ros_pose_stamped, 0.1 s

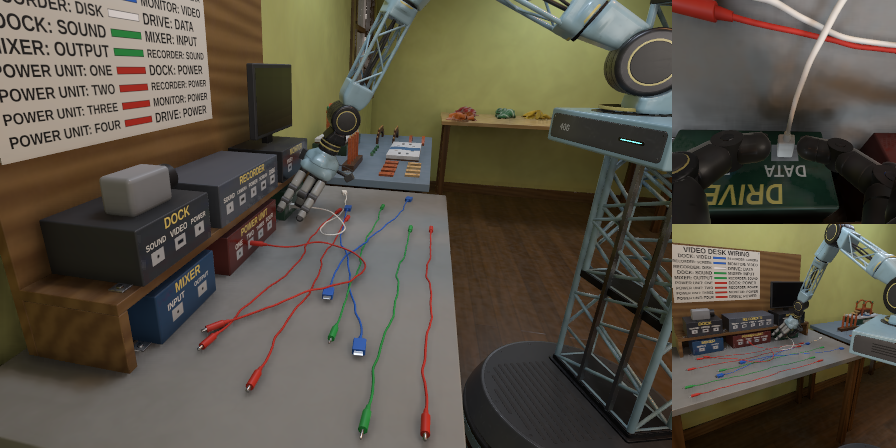R 796 -288 40, 41 -9 -91, 32 95 5, 23, tips 0 -24 158, 30 123 158, 0 22 160, -30 113 167. Camera 847 885 421, -12 -93 -35, -99 12 2
pose: {position: {x: 0.7964, y: -0.2880, z: 0.0396}, orientation: {x: 0.163, y: 0.963, z: -0.011, w: 0.215}}
gripper: {position: 0.0227}
thumb: {thumb_x: 0.0000, thumb_y: -0.0241, thumb_z: 0.1576}
index: {index_x: 0.0303, index_y: 0.1232, index_z: 0.1584}
middle: {middle_x: 0.0000, middle_y: 0.0219, middle_z: 0.1598}
ring: {ring_x: -0.0303, ring_y: 0.1127, ring_z: 0.1670}

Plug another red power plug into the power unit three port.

pose: {position: {x: 0.7854, y: -0.2667, z: 0.0654}, orientation: {x: 0.133, y: 0.967, z: -0.005, w: 0.215}}
gripper: {position: 0.0185}
thumb: {thumb_x: 0.0000, thumb_y: -0.0221, thumb_z: 0.1566}
index: {index_x: 0.0303, index_y: 0.1242, index_z: 0.1574}
middle: {middle_x: 0.0000, middle_y: 0.0189, middle_z: 0.1588}
ring: {ring_x: -0.0303, ring_y: 0.1247, ring_z: 0.1570}
